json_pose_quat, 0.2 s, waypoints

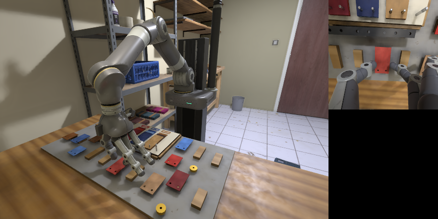R 713 65 58, -1 -1 -100, -1 100 0, 35, tips 0 -30 176, 30 118 163, 0 28 178, -30 124 157. Base. Camera 1014 457 408, -79 -51 -35, -53 85 -3
{"arm": {"position": [0.713, 0.065, 0.058], "rotation": [0.003, 0.006, -1.000, 0.002], "gripper": 0.035, "thumb": [0.000, -0.030, 0.176], "index": [0.030, 0.118, 0.163], "middle": [0.000, 0.028, 0.178], "ring": [-0.030, 0.124, 0.157]}, "base": [0.000, 0.000, 0.000]}

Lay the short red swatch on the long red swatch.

{"arm": {"position": [0.712, 0.065, 0.056], "rotation": [-0.001, 0.006, -1.000, 0.002], "index": [0.030, 0.125, 0.157], "middle": [0.000, 0.027, 0.178], "ring": [-0.030, 0.125, 0.157]}}
